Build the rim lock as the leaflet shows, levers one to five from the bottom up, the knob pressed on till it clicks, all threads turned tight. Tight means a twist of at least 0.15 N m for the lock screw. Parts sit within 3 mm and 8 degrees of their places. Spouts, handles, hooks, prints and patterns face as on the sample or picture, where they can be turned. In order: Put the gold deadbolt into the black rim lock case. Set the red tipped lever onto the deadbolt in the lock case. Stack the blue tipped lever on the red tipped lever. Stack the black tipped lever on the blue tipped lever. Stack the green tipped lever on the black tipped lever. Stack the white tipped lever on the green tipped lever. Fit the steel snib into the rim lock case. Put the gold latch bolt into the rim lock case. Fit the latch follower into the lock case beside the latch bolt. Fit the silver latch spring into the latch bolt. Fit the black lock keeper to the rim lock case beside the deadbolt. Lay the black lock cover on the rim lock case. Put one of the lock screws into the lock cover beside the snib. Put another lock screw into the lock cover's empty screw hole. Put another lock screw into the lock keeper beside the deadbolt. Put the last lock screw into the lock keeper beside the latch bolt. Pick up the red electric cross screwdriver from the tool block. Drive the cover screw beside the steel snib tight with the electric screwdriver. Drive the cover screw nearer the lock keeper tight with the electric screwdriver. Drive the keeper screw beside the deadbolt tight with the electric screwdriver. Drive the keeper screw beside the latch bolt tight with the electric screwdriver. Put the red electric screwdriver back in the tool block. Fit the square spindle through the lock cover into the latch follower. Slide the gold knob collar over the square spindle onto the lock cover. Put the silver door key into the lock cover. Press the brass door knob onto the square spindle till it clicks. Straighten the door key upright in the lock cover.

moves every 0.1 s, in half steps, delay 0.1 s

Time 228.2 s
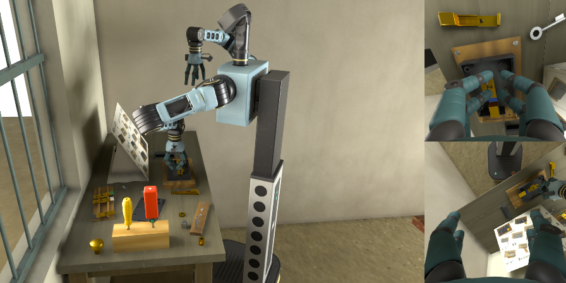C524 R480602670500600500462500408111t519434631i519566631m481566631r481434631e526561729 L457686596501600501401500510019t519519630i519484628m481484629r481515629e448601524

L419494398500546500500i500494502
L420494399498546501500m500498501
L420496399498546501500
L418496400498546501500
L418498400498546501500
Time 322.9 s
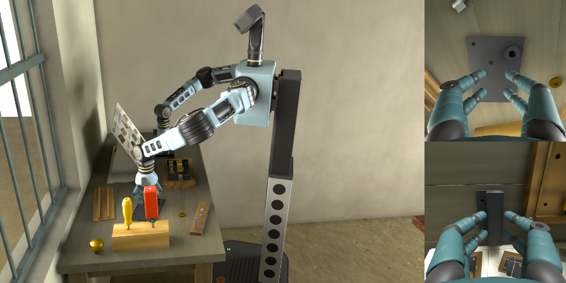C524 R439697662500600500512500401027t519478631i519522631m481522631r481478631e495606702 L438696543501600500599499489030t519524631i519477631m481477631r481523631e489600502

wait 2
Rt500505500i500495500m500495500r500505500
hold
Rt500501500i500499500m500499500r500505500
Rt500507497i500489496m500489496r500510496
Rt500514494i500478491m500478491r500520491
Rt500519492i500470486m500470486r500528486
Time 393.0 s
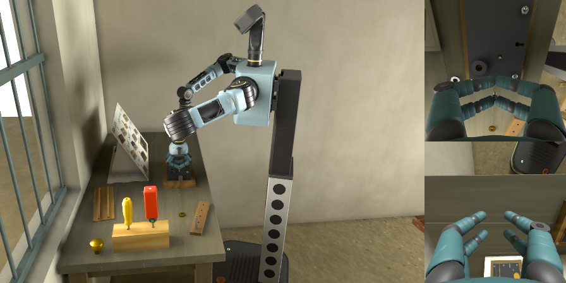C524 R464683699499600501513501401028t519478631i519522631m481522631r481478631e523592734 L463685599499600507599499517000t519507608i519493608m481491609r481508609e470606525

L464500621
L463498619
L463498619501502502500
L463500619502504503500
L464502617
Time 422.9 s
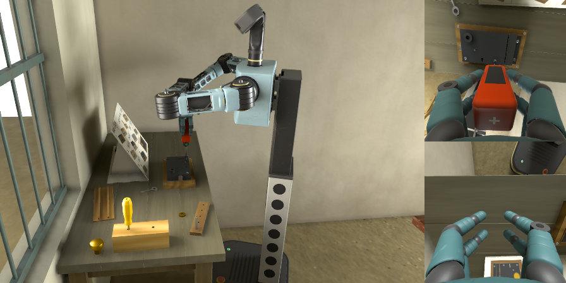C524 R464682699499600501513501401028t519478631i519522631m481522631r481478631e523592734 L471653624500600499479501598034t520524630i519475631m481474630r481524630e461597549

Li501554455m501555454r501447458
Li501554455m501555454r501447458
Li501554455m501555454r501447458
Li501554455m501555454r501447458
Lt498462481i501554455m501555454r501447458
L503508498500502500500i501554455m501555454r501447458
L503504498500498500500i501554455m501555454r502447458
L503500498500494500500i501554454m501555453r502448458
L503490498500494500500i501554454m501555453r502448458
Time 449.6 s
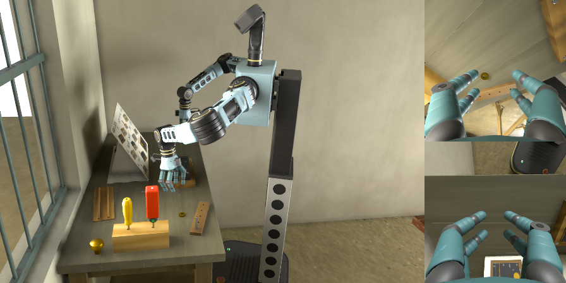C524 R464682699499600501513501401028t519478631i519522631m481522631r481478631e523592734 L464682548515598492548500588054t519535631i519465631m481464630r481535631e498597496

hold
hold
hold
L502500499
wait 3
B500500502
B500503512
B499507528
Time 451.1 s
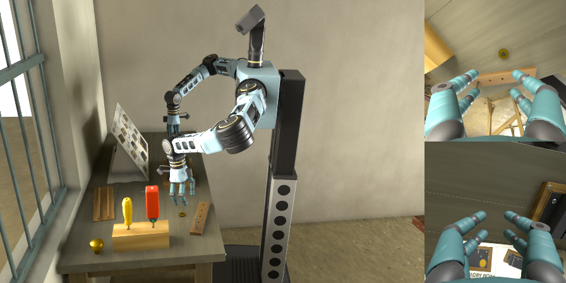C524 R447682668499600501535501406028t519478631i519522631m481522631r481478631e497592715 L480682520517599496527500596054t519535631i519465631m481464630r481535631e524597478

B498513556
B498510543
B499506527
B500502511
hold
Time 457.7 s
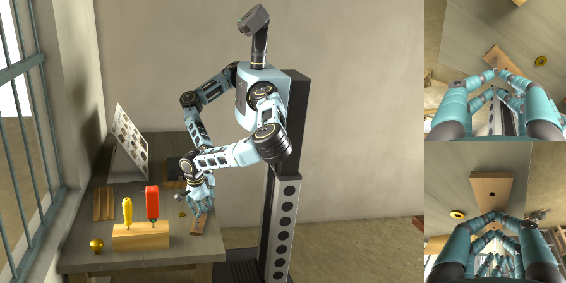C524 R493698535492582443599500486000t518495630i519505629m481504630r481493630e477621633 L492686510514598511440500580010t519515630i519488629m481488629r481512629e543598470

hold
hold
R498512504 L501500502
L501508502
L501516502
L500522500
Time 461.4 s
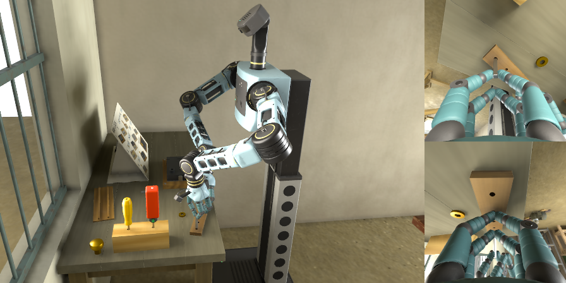C524 R493698535492582443599500486000t518495631i519505630m481504630r481493630e477621633 L492687510514598511440500580003t519509630i519491630m481495630r481505630e543598470

L501498502
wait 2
R498504504 L501500502
R498492504e493488497 L501498502
R495470508e485476503 L501492504
R496448517 L499482510
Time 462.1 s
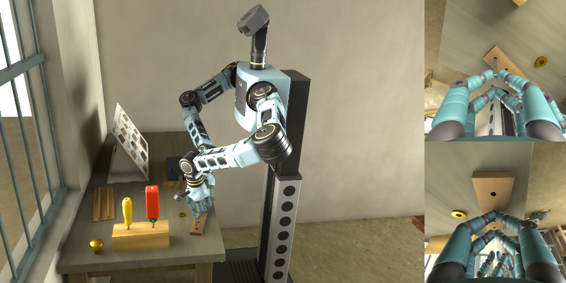C524 R493697535492582443599500485000t518495631i519506631m481504630r481493630e476619633 L492686510514598511440500580003t519509630i519491630m481495630r481505630e543598470

R488444551 L494476528498504501500
R479454585 L487474549498506501500
R469466611 L475476576500512500500
R466470620 L467478596500514500500e421516518
R465472623 L463480608500518500500e406520528
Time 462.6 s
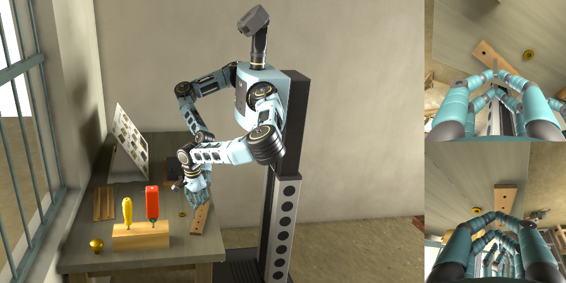C524 R487686553491582443599500485000t518495631i519506631m481504630r481493630e469611650 L488681522514598510445500584002t519509630i519491630m481495630r481505630e535600472

R465472623t500507497i500489495m500491496r500509496 L462478613500518500500
R465470623t500503499i500495498m500497499r500502499 L461478616500520500500
R466470624t500503499i500495498 L462478618500518500500
R466470624t500503498i500495498m500497498 L462480618500518500500
R466472624t500503498i500495498 L462480618501518502500
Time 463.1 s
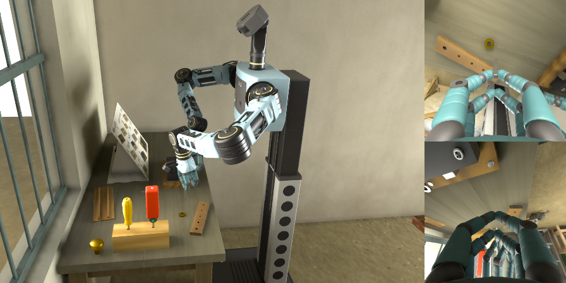C524 R479680580491582443599501486000t518494631i519507631m481505631r481492631e470600678 L479677547516598507458501591002t519509630i519491630m481495630r481505630e512605483

R465472623t500503498 L460478619501520502500
R465472623e564446613 L461478616501520502500
R465470623502500499500i500496498e581462614 L461478616501520502500
R467470622t500503499e596478611 L461478616501518502500
R468470619e609494601 L461478616501518502500
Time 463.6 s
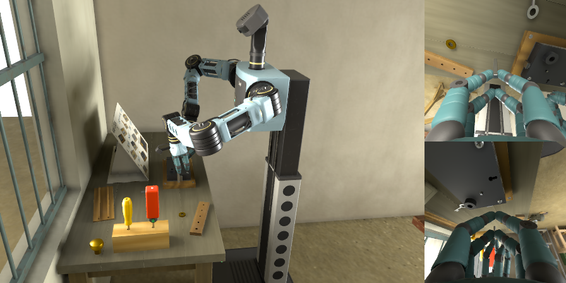C524 R471673607491582443599500486000t518494631i519507631m481505630r481492630e485589704 L469672573517598504472501596002t519509630i519491630m481495630r481505630e493607503

R469472613t500502499e618508590 L462480613501518502500
R473474598e609518568 L464482607501518502500
R478478584e590518546 L468484597501516502500
R484486560 L475500571501512502500
R489492538 L484516541
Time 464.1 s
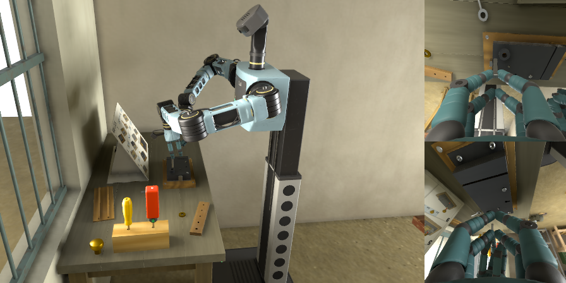C524 R465668629492582443599500486000t518494631i519506631m481505630r481492630e507592718 L461669597518598502485501599002t519509630i519491630m481495630r481505630e484607527

R495496518i500497498 L492524517502504503500
L498520504
L502512499
Rr500503499
hold
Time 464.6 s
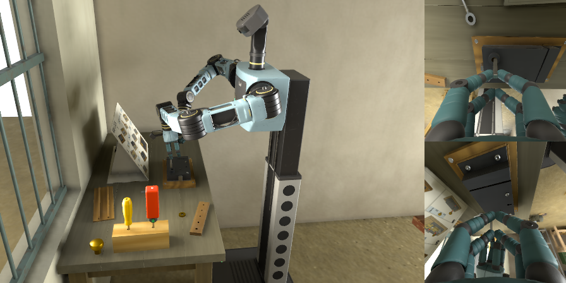C524 R464668631492582443599500486000t518494631i519507630m481505630r481492630e509592719 L460673599517599502487500599002t519509630i519491630m481495630r481505630e484608530

hold
R503498498
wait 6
R504500495 L502500496
hold
hold
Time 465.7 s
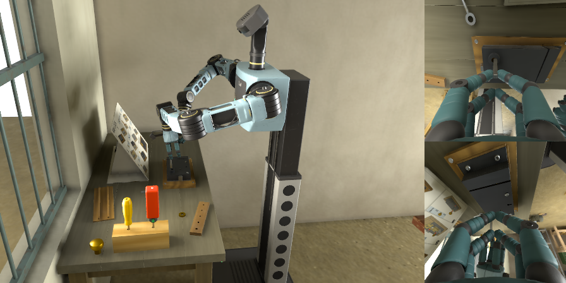C524 R464668631492582443599500486000t518494631i519507630m481505630r481492630e509592719 L460673599517599502487500599002t519509630i519491630m481495630r481505630e484609530

R502498496 L503498498
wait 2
L507502496
L508508495501502502500
L508514495
L505520497
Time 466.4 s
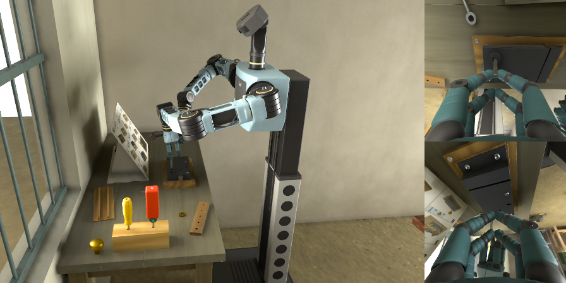C524 R464668631492582443599500486000t518494631i519507630m481505630r481492630e509592719 L461674599516599502487500599002t519509630i519491630m481495630r481505630e485609529

L503522498
L502524499
L503522498
L503518498
L503512498
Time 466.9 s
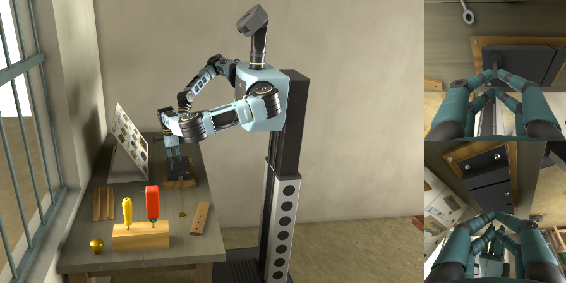C524 R464668631492582443599500486000t518494631i519507630m481505630r481492630e509592719 L461679599516599502488500599002t519509630i519491630m481495630r481505630e485611529

hold
L502500499
Rt500502499
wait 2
L502504499
L502510499
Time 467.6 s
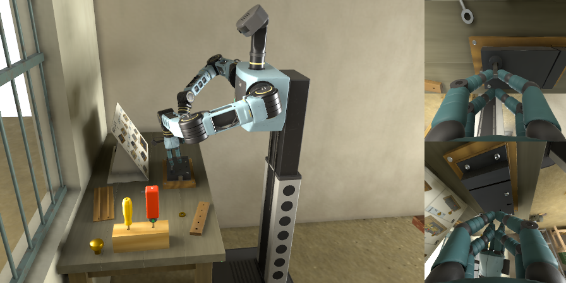C524 R464668631492582443599500486000t518494631i519507630m481505630r481492630e509592719 L461680599516599502488500599002t519509630i519491630m481495630r481505630e485612530

L503516498
L503518498
L503518498
L503516498t500492497i500514494m500512494r500488494
Lt500497499i500505498m500504498r500496498
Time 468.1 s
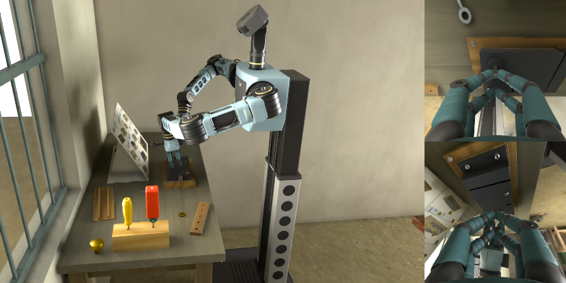C524 R464668631492582443599500486000t518494631i519507630m481505630r481492630e509592719 L461684599516599502488500599003t519510630i519491630m481495630r481506630e486613530

Lt500501500i500499500m500499500r500501500
L501500497t500503500i500497500m500497500r500503500
Lt500505500i500495500m500495500r500505500
hold
Lt500502500i500498500m500495500r500505500
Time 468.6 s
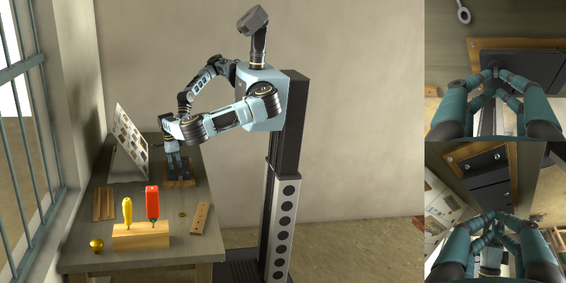C524 R464668631492582443599500486000t518494631i519507630m481505630r481492630e509592719 L461685598516599502488500599013t519515631i519486631m481490630r481510630e486614530

Li500499500m500495501r500505501
Ri500497499 L503496498i500499500
L503490498t500501500
L503478498t500505500i500494500m500494500r500506500
L503458493m500494500r500506500
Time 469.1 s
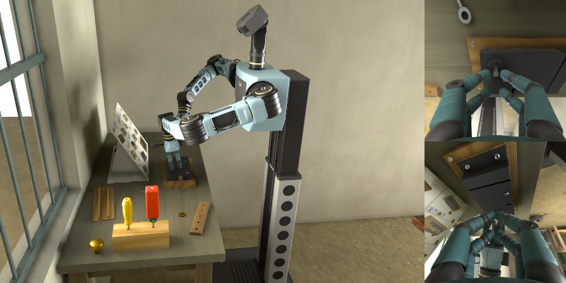C524 R464668631492582443599500486000t518494631i519507630m481505630r481492630e509592719 L461683598516599502487500599017t519517631i519484631m481484631r481516631e486613530

L505444482500498500500t500504500
L514462448500496500500
L523494411500494500500
L532520384501494497500
L534530376501492497500
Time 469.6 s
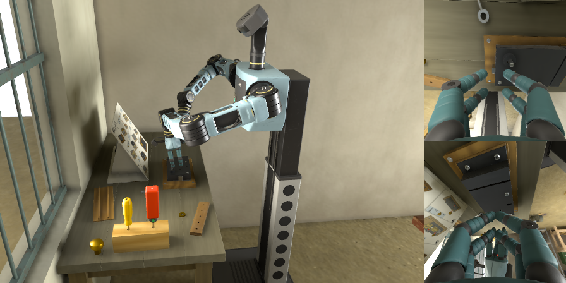C524 R464668631492582443599500486000t518494631i519507630m481505630r481492630e509592719 L464678586515599503484499599025t519521631i519479631m481480631r481521631e488610516

L534532373499492498500
L534532373499492498500
L534532373499494498500
L534532376499494498500
L534532376499492498500
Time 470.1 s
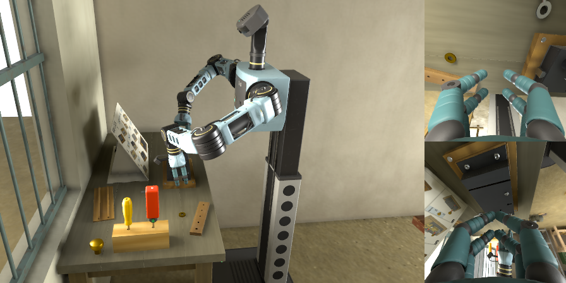C524 R464668631492582443599500486000t518494631i519507630m481505630r481492630e509592719 L471685558516599504479499598025t519521631i519479631m481480631r481521631e502610493

L531530379499492498500
L528530393499494498500
L524528415499496498500
L514526445
L509524473
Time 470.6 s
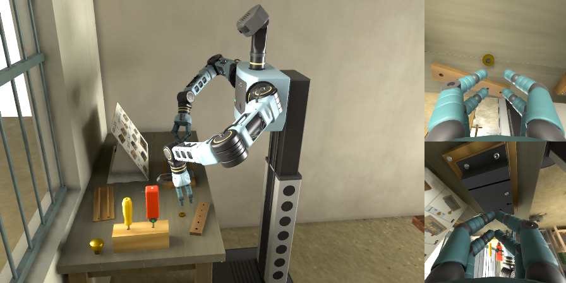C524 R464668630492582444599500486000t518494631i519507630m481505630r481492630e509592719 L477692536517598505475499597025t519521631i519479631m481480631r481521631e516608482

L503516491
hold
hold
hold
hold
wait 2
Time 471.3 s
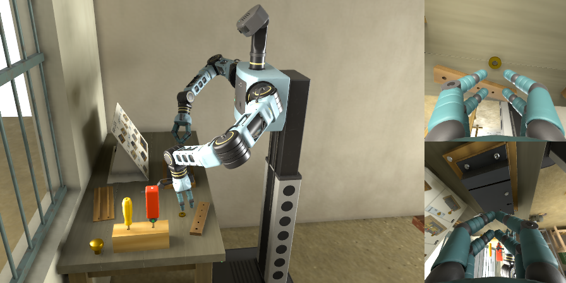C524 R464668630492582444599500486000t518494631i519507630m481505630r481492630e509592719 L477694535517598505475500597025t519521631i519479631m481480631r481521631e516609482

hold
hold
L501500502
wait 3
L502506499
L501516497e492500505
L501532497
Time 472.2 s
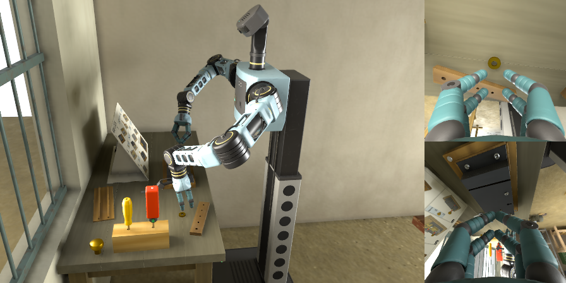C524 R464668630492582444599500486000t518494631i519507630m481505630r481492630e509592719 L477695535517598505475500597025t519521631i519479631m481480631r481521631e515609482

L501542497
L502540499
L502530499498498501500
L502516499
hold
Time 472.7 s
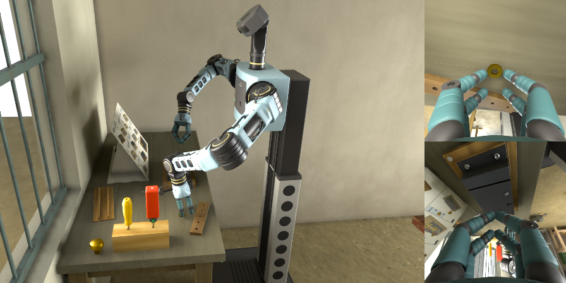C524 R464668630492582444599500486000t518494631i519507630m481505630r481492630e509592719 L476703534517598504474500597025t519521631i519479631m481480631r481521631e514612484

hold
hold
Lt500496500i500504500m500505500r500495500
hold
Lt500496500i500504500m500505500
Lt500501500i500499500m500505500r500495500
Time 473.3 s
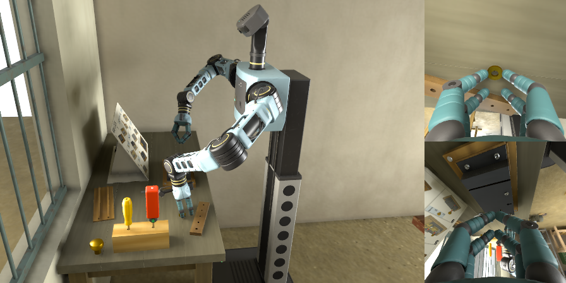C524 R464668630492582444599500486000t518494631i519507630m481505630r481492630e509592719 L476703535517599504474501596020t519518631i519481631m481483631r481517631e514612484

Lm500505500r500495500
Lm500505500r500495500
Lm500505500r500495500
Lm500505500r500495500
Lm500505500r500495500
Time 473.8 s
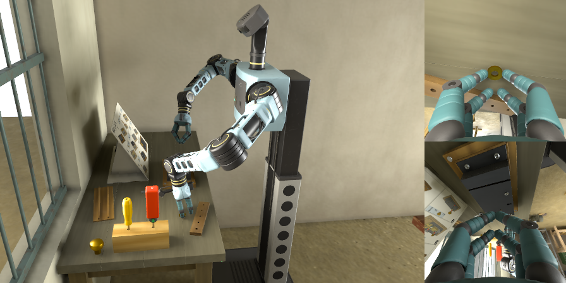C524 R464668630492582444599500486000t518494631i519507630m481505630r481492630e509592719 L476703534517599504474501596022t519519631i519480631m481490631r481510631e514612484

Lm500505500r500495500
Lt500497499i500505499m500505498r500495498
Lt500489496i500517494m500515492r500485492
Lt500486494i500522491m500520488r500480488
Lt500491497i500514495m500515492r500485492
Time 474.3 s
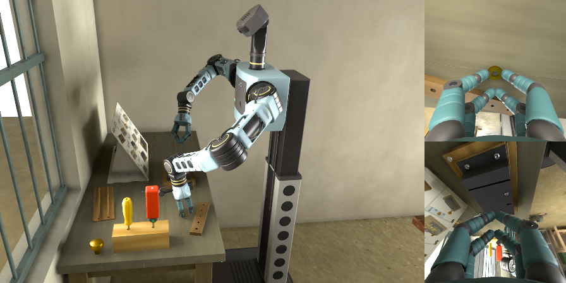C524 R464668630492582444599500486000t518494631i519507630m481505630r481492630e509592719 L476703534517599504474501596010t519514629i519487629m481495631r481506630e514612484

Li500513495m500516492r500484492
Lt500491497i500514494m500517490r500483490
L502500499i500515494m500519490r500482490
L502492499t500490496i500516493m500520489r500480489
L502482499t500489496i500518492m500521488r500479488
L501464504t499489495i500518491m500522487r500478487
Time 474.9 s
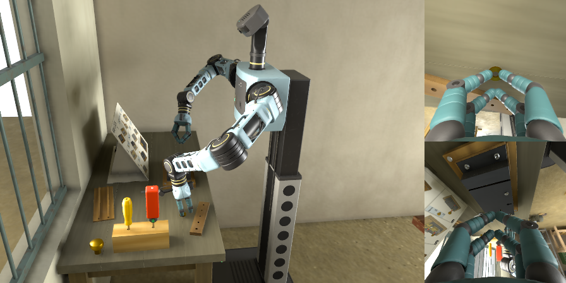C524 R464668630492582444599500486000t518494631i519507630m481505630r481492630e509592719 L476702534517599504474501596009t519513629i519488629m481495630r481505630e514611484

L498450516500502500500t499488495i500519490m500523486r500477486
L490448547500504500500t500487494i500520489m500524485r500476485
L482452579500504500500
L474456603500506500500t500486494i500522489m500525484r500475484
L471458612500506500500
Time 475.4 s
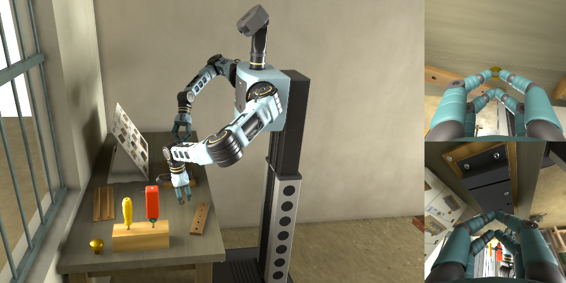C524 R464668630492582444599500486000t518494631i519507630m481505630r481492630e509592719 L473691546517599503476501597009t519513629i519488629m481495630r481505630e508610488

L470460615500506500500
L473460616500506500500
L473458616500506500500
L473458616501506502500
L473458616503506501500
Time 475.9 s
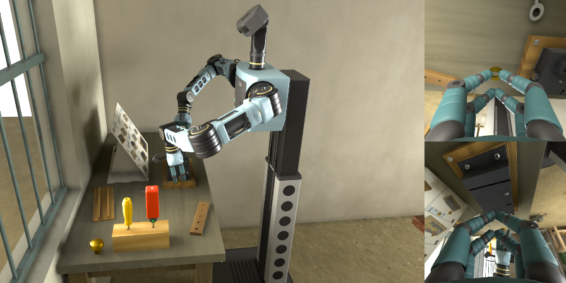C524 R464668630492582444599500486000t518494631i519507630m481505630r481492630e509592719 L466682572517598502481501598009t519513629i519488630m481495630r481505630e493611506

L473460613501506502500
L473460608501506502500
L476466599501506502500
L483484576
L491504549501504502500
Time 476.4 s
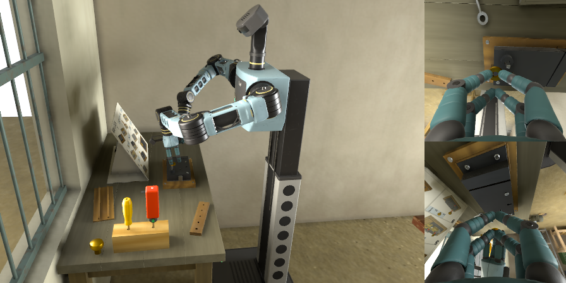C524 R464668631492582443599500486000t518494631i519507630m481505630r481492630e509592719 L460675596517598501485501599009t519513629i519488630m481495630r481505630e485610527

L497518521
L499520506
hold
hold
L503500498
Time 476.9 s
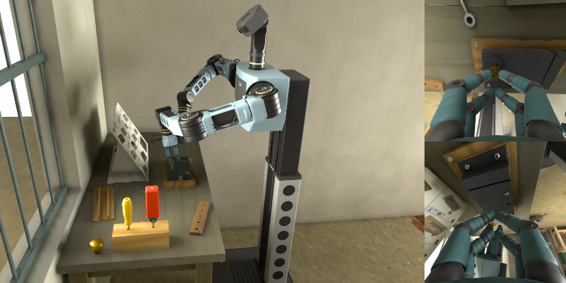C524 R464668630492582443599500486000t518494631i519507630m481505630r481492630e509592719 L459678599517599501487501599009t519513629i519488630m481495630r481505630e485611531

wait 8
Ri500496499
hold
hold
Ri500496498 L502504496501500502500
L502510496501500504500
L502514496
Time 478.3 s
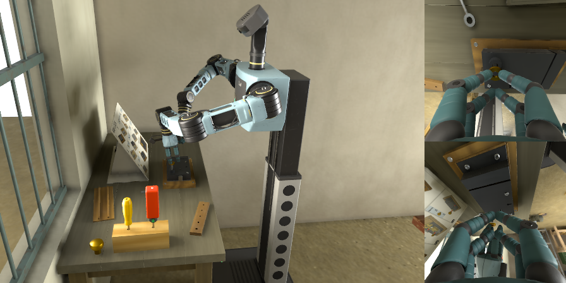C524 R464668631492582443599500486000t518494631i519506631m481505630r481492630e509592719 L459679599516599502487500599009t519513629i519488630m481495630r481505630e485611530

L502514496
L503510498
hold
hold
hold
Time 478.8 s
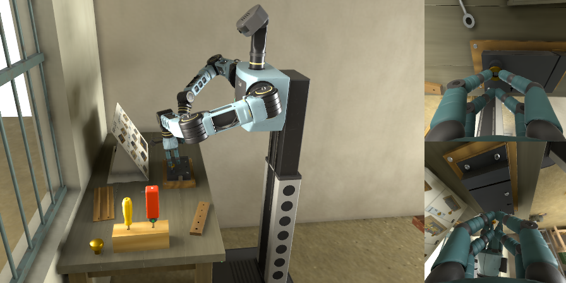C524 R464668631492582443599500486000t518494631i519507631m481505630r481492630e509592719 L459681598515599502487500599009t519513629i519488630m481495630r481505630e485612530

Ri500497499
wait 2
R502498506 L501506497
R500498514 L501514497
R497498528 L502520499
R497500543 L504520499i500522488
R493500559 L504514499t500491496i500516492m500517490r500483490
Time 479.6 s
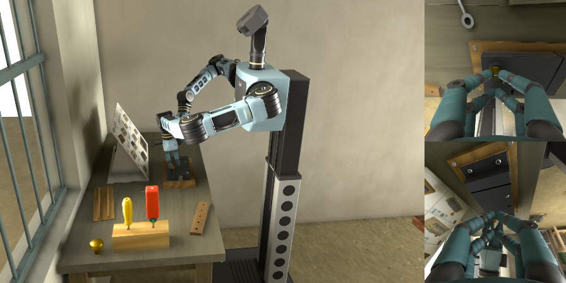C524 R463668635492582443599500486000t518494631i519507631m481505630r481492630e513592720 L459684598515599502487500599009t519513629i519488630m481495630r481505630e486613531

R491500570 Lt500499500i500504498m500501497r500499497
R490498569 Lt500504502i500496501m500489501r500511501
R490498559 Lt500505502i500494502m500488501r500512501
R494498542 L501498497i500493502
R496500527 Li500496501
